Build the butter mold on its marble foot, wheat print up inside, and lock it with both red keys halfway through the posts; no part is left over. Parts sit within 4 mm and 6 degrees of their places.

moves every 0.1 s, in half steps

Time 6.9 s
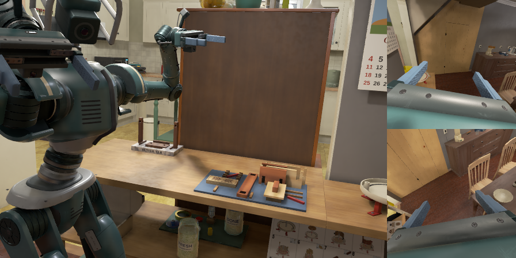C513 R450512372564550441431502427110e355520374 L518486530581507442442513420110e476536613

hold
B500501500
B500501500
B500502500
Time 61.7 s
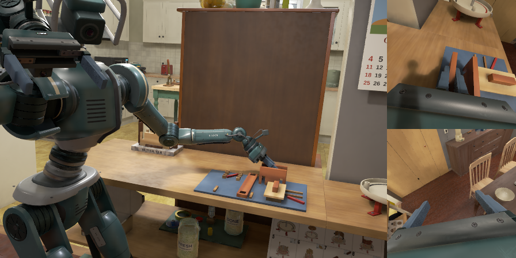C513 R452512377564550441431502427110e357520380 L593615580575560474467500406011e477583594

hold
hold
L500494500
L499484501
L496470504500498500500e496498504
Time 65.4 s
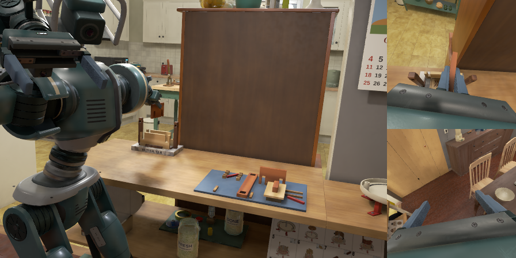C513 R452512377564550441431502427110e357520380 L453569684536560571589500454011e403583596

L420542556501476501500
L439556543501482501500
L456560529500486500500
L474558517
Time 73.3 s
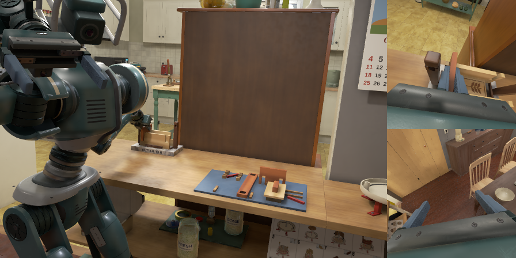C513 R452512377564550441431502427110e357520380 L439601693526560576594501467011e404593583

L499506501
L499510501
L500512500
L500512500
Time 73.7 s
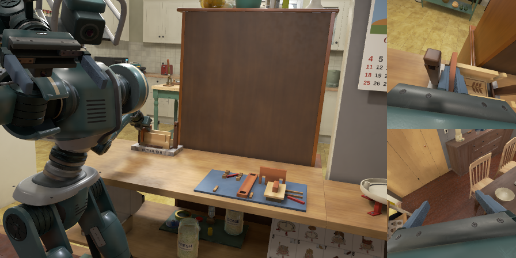C513 R452512377564550441431502427110e357520380 L439603693526560576594501467011e405593583

L500512500
L499510499
L499510499
L500512500
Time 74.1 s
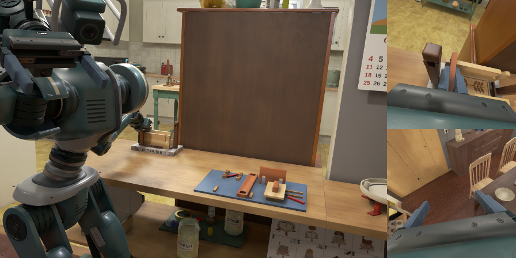C513 R452512377564550441431502427110e357520380 L439605693526559576594501467011e405594582

L500512500
L500512500
L500510500
L500510500
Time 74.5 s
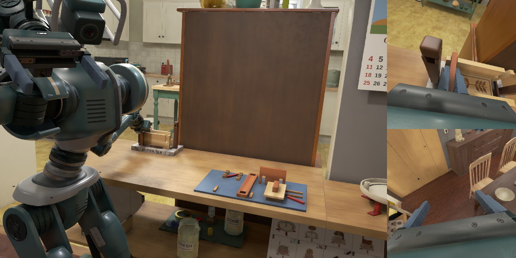C513 R452512377564550441431502427110e357520380 L439608693526560576594501467011e405594581

hold
hold
L500500500
L500500500500500500500
hold
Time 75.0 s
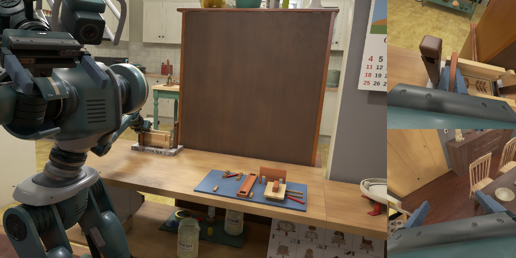C513 R452512377564550441431502427110e357520380 L439608693526559576594501467011e405594581

hold
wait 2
L500500500500500500510
L500500500500500500507
hold
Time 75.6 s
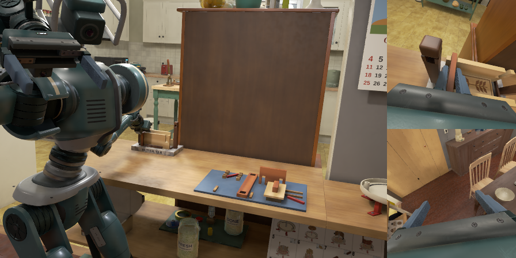C513 R452512377564550441431502427110e357520380 L439608693526559576594501467018e405594581

hold
L500496500
L500488500
L501474499
L506458494500502500500
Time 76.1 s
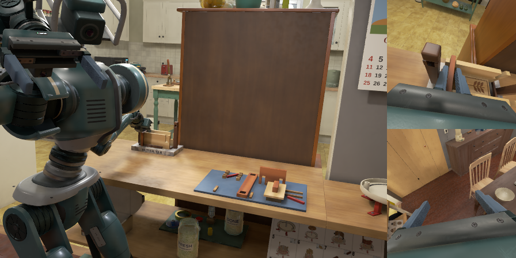C513 R452512377564550441431502427110e357520380 L440604693526559576594501467018e405593582

L518452485499506501500
L540452469499512501500
L563462452497518500500
L577470438496522501500
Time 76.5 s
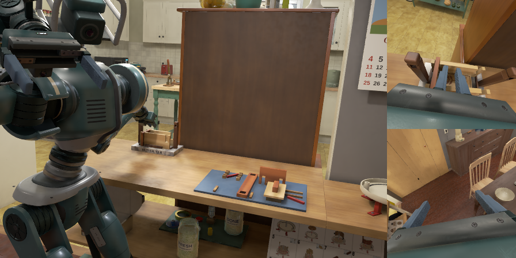C513 R452512377564550441431502427110e357520380 L450595685533561572590501457018e403592583

L584480431496526501500
L587486428496528501500
L587490428497526503510e514508497
L590492428497526503500
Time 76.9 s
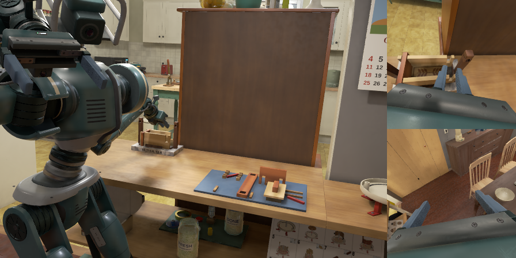C513 R452512377564550441431502427110e357520380 L469592670545563563581502441026e404593582

L590496428496526501500
L588498427496528501500
L588498427497528503500
L585500427497526503500
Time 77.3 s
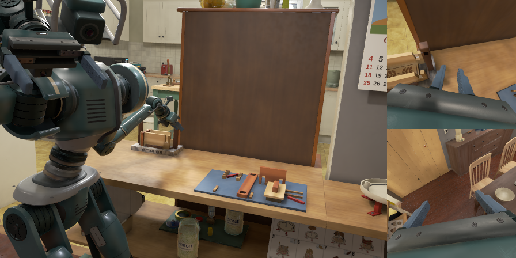C513 R452512377564550441431502427110e357520380 L488592654555566551567501426028e408594584

L587502426497526503500
L585502427497526503500
L587502428497526503500
L585504427497528503500
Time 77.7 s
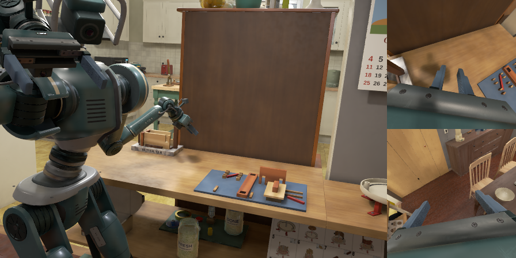C513 R452512377564550441431502427110e357520380 L507592638562568538552501414028e415595588

L585504427497528503500
L585504427497526503500
L584506428497526503500e558502519
L583506427497526503500
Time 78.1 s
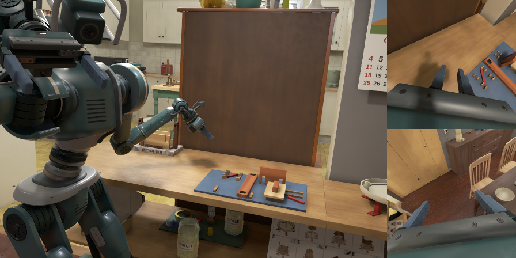C513 R452512377564550441431502427110e357520380 L526594623567570524534500406028e426595593

L584506426499526504500
L584506426500528503500
L583506427500528503500
L583506427497526503500
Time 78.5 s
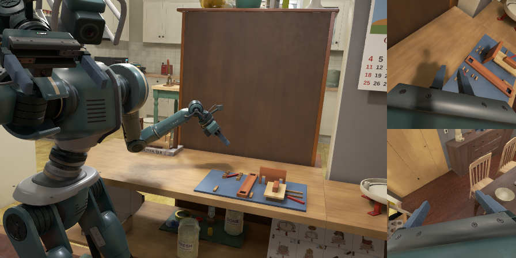C513 R452512377564550441431502427110e357520380 L544595607568572510514501401028e440593598

L583506427497526503500
L583508427500526503500e576486503
L583510427500526503500e581484496
L584510426499526504500e581482491
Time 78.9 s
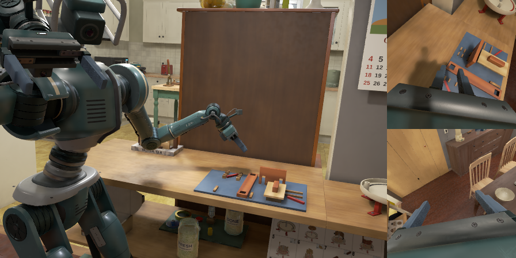C513 R452512377564550441431502427110e357520380 L560597593567574499498500400028e456590599

L583512427500528503500e581480485
L581514428500528503500e578482476
L575516431500524503500
L568518438499522501500
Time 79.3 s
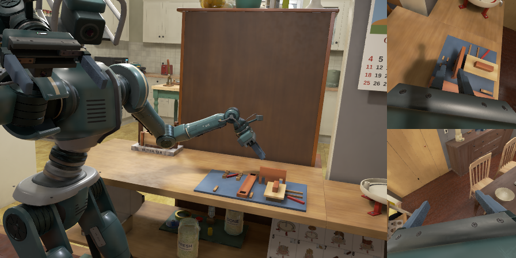C513 R452512377564550441431502427110e357520380 L579601576563577485477500403028e473585594

L556520448499518501500
L543520461499514501500
L530520471500510500500
L517518483500506500500
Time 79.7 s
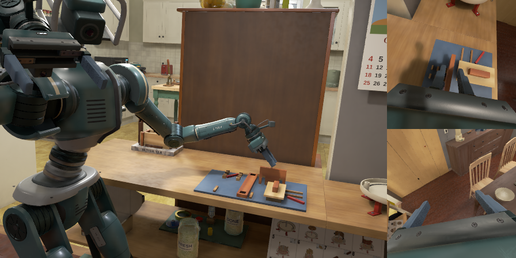C513 R452512377564550441431502427110e357520380 L587605569560577479468500405028e482583589

L507512493
L501506499
L500502500
hold
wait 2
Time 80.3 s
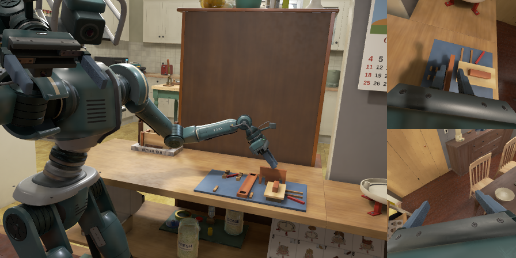C513 R452512377564550441431502427110e357520380 L588607568560577479467500406028e483583588

L500506500
L500512500
L501522501
L501528501
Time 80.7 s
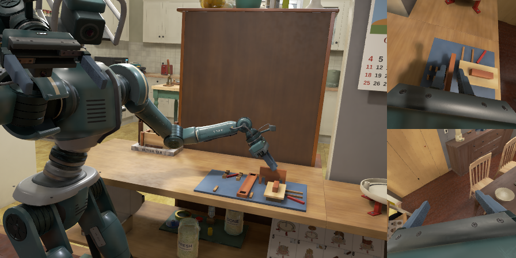C513 R452512377564550441431502427110e357520380 L588610568560577479467500406028e483584588

L500528500
L500522500
L500514500
L500510500
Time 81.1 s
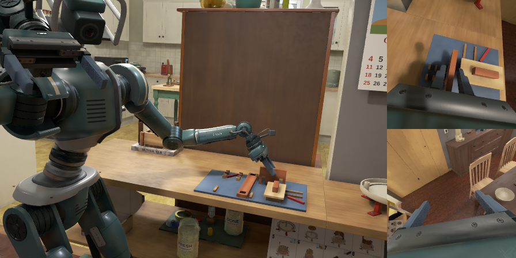C513 R452512377564550441431502427110e357520380 L588614568560577479467500406028e482585587

hold
L500502500
L500500500500500500472e499504493
hold
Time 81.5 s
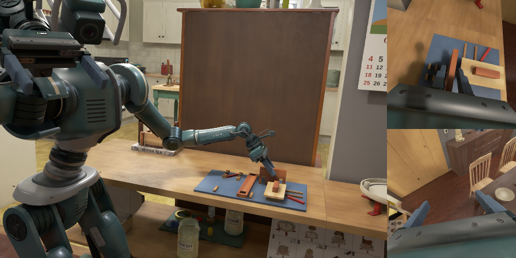C513 R452512377564550441431502427110e357520380 L588615568560577479467500406022e482585586

hold
hold
hold
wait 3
L500492500
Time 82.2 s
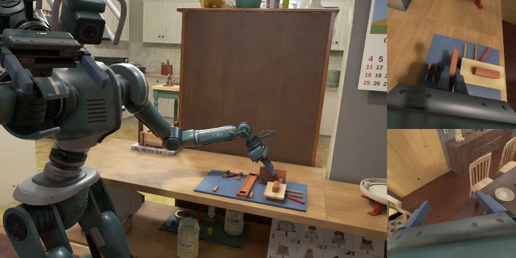C513 R452512377564550441431502427110e357520380 L588615568560577479467500406011e482585586

L499484499
L496472501
L487462507
L469456517500496500500
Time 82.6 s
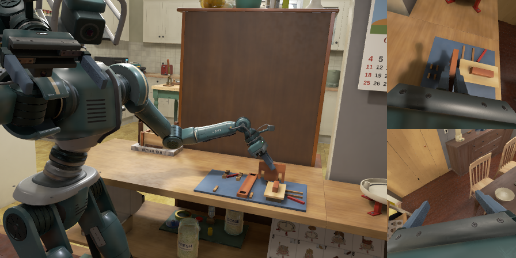C513 R452512377564550441431502427110e357520380 L586608569560577479467500405011e481584588

L450458527500492500500
L433460538500490500500e449508539
L422460546500488500500e439508541
L416462552499486501500e432506539
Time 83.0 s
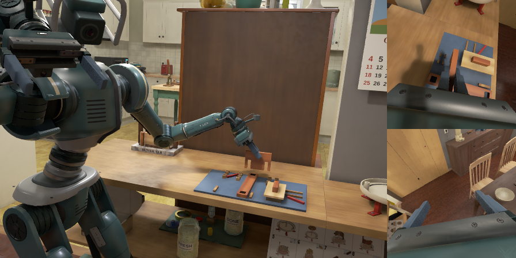C513 R452512377564550441431502427110e357520380 L571599577562577484475500403011e471586596

L413462555499484501500e430504535
L413466557500482500500e431506526
L413468560501482501500e432508519
L415468564501480501500e436508512
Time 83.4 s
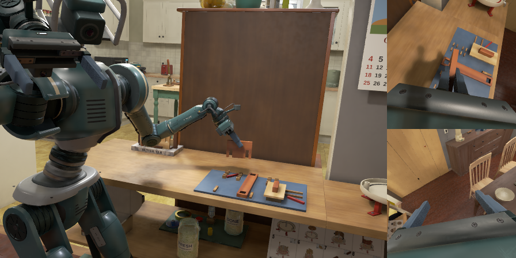C513 R452512377564550441431502427110e357520380 L555592588564577491486500401011e456587602

L416468566499478501500e439510507
L416470569499476501500e442510501
L417472570501474501500
L419472572501474501500
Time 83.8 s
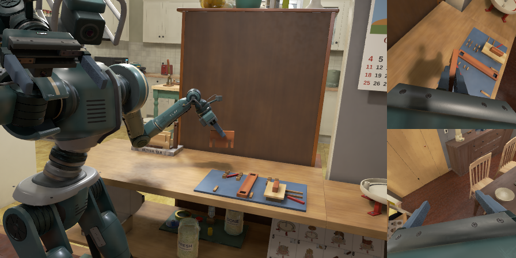C513 R452512377564550441431502427110e357520380 L535584604564577504506500400011e443589603

L420472576500472500500
L422472577500470500500
L423472579499468501500e456492504
L424472580499468501500e449478517
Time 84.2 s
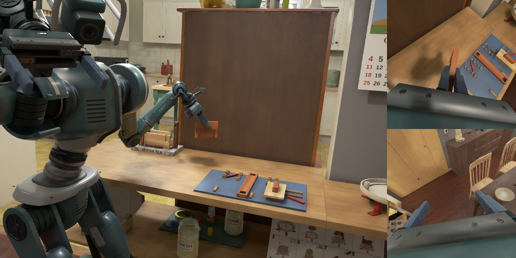C513 R452512377564550441431502427110e357520380 L518577621562577517527499404011e433589602

L424472583501466501500e439468524
L426472584501464501500e446470519
L429472584500464500500e450466518
L432472584500464500500e462472515
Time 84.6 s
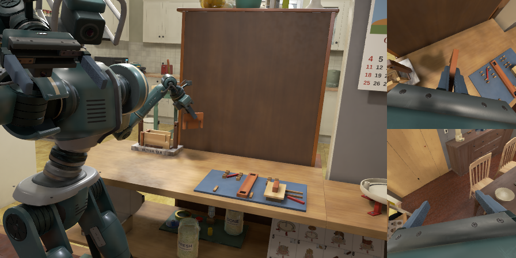C513 R452512377564550441431502427110e357520380 L504572636556577530548500412011e422582607

L434472584500462500500e465468515
L437474584500462500500e466464517
L441478583501462501500e474470514
L443484582501462501500
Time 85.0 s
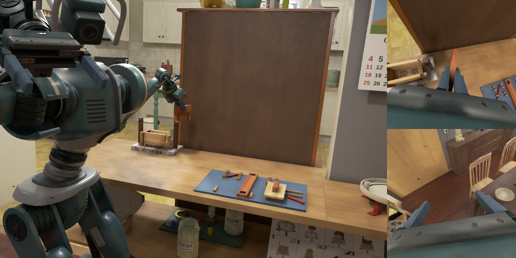C513 R452512377564550441431502427110e357520380 L489565657544577546573500432011e415576610

L444490580501462501500
L447502577500462500500
L451514576500462500500
L456534569501466501500
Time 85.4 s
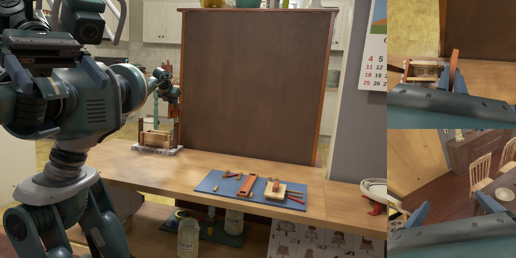C513 R452512377564550441431502427110e357520380 L477567673529577557589500454011e414573611

L464552558501472501500
L476566538501480499500
L489572520501488499500
L496566507
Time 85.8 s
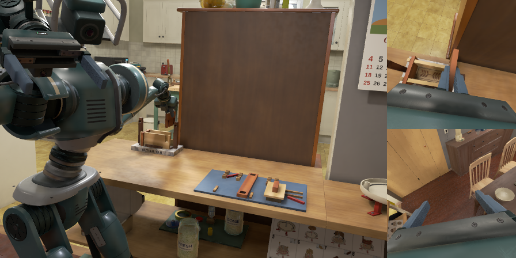C513 R452512377564550441431502427110e357520380 L473579681521577560594501466011e412577607

L499554501
L500536500
L500522500
L501510499
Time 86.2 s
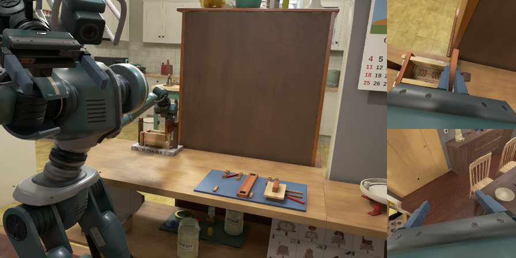C513 R452512377564550441431502427110e357520380 L472589681521577561594501466011e411580604

hold
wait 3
L500502500
L500506500500498500500
L499510499
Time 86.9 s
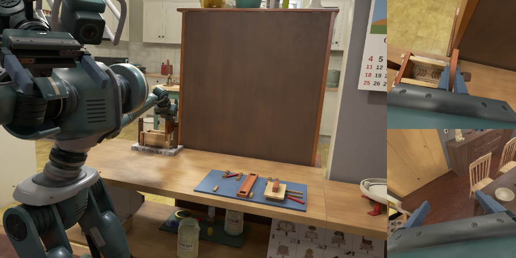C513 R452512377564550441431502427110e357520380 L472589681521577561594501467011e411581603

L499512499
L500512500
L500512500
L500512500
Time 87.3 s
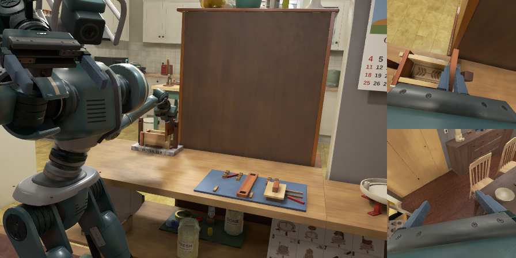C513 R452512377564550441431502427110e357520380 L472592681520577561594501467011e410582602

L500510500
L500510500
L500512500
L500512500
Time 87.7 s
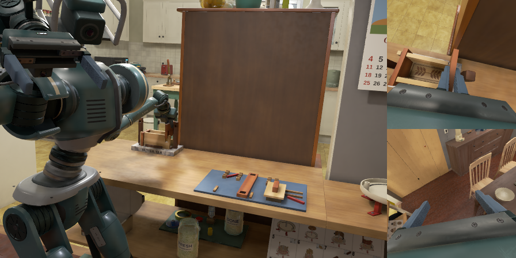C513 R452512377564550441431502427110e357520380 L472594681521577561594501467011e410583601

L500512500
L500512500
L500510500
L500510500
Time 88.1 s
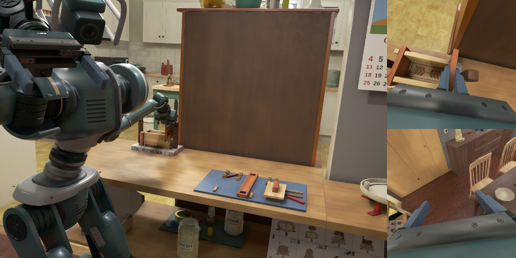C513 R452512377564550441431502427110e357520380 L472597681520577561594501467011e410583600

L500510500
L500512500
L500512500
L500512500
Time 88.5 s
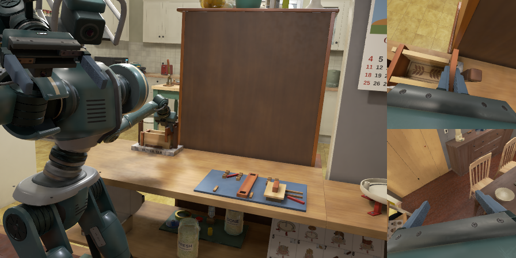C513 R452512377564550441431502427110e357520380 L472599681520577561594501467011e410584600

L499512499
L499512499
L500512500
L501510501
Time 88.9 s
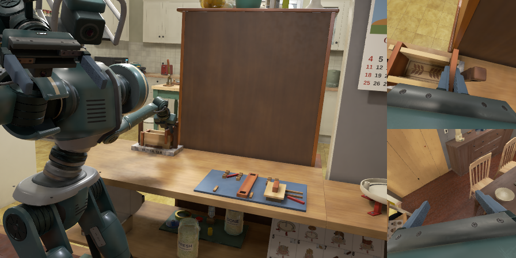C513 R452512377564550441431502427110e357520380 L472602681520577561594501467011e410585599

L500510500
L500510500
L500512500
L500512500
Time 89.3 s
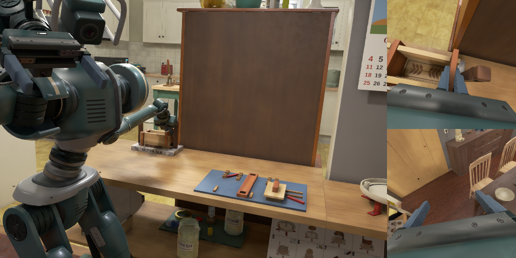C513 R452512377564550441431502427110e357520380 L472604681520577561594501467011e410586598

L500510500
L500510500
L500512500
L500512500
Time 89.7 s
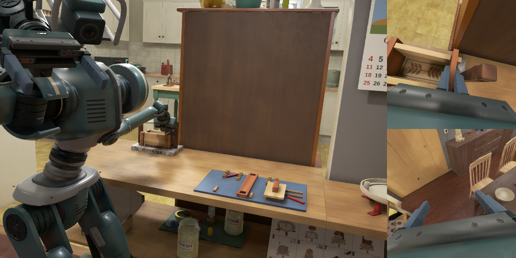C513 R452512377564550441431502427110e357520380 L472607681520577561594501467011e410586597

L500512500
L499510499e503510492
L500508497
hold
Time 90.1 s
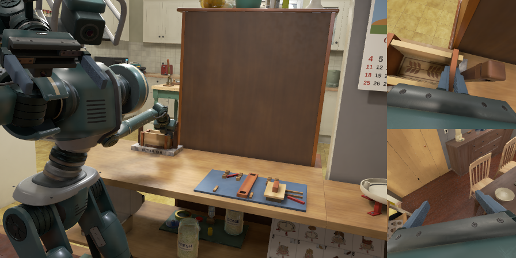C513 R452512377564550441431502427110e357520380 L472609681520577561594501467011e410588596

hold
L501500501500500500510
L501500501500500500507
L500500500
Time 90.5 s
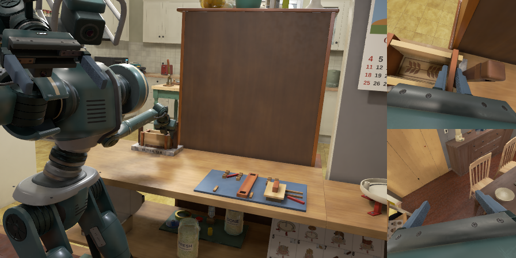C513 R452512377564550441431502427110e357520380 L472609681520577561594501467018e410588596

hold
hold
L500492500
L500482500
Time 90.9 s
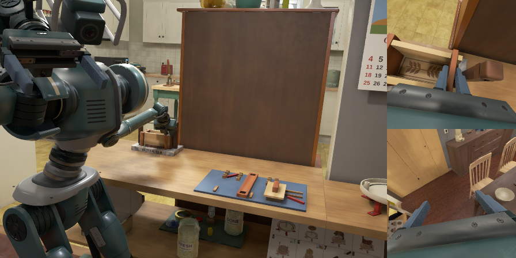C513 R452512377564550441431502427110e357520380 L472608681520577561594501467018e410588596

L500466500
L500450500
L500432500
L501418499
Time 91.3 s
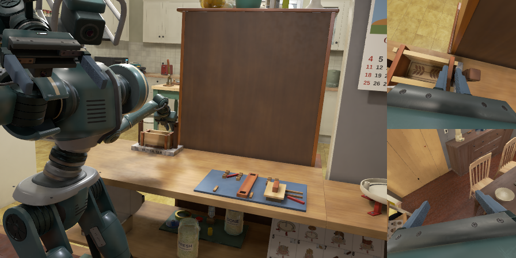C513 R452512377564550441431502427110e357520380 L472596681520577561594501467018e410585600

L504414496500502500500
L510418487500504500500
L527432470500510500500
L543448452501516499500
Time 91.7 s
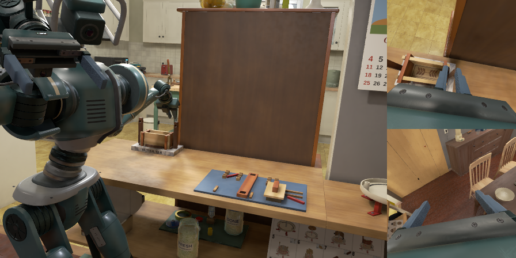C513 R452512377564550441431502427110e357520380 L475581677523577560593501463018e412579606

L557466435503522500500
L567480423503526500500
L571492418501528499500
L573498417503530497540
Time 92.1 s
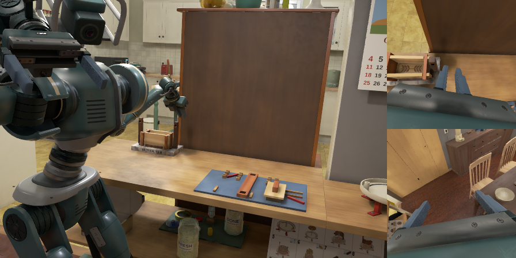C513 R452512377564550441431502427110e357520380 L491576660536575556583501445018e415579607

L573504414503530497540
L573510414501528499540
L571514416500528497540
L571516416500528497540
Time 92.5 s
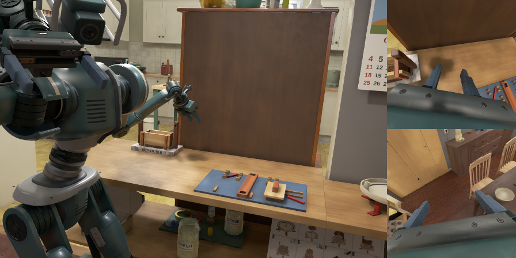C513 R452512377564550441431502427110e357520380 L507578641548574548570501429049e419580608

L571518416501530496540
L570520417501530496532
L570522417501528499500
L568522416501528499500
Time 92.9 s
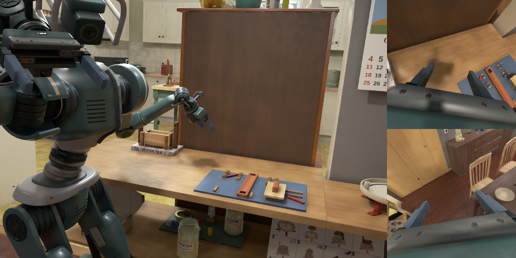C513 R452512377564550441431502427110e357520380 L522583623558572537553501415085e425581609

L568524416501528496500
L568524416501528496500
L568524416500528497500
L568524416500528497500
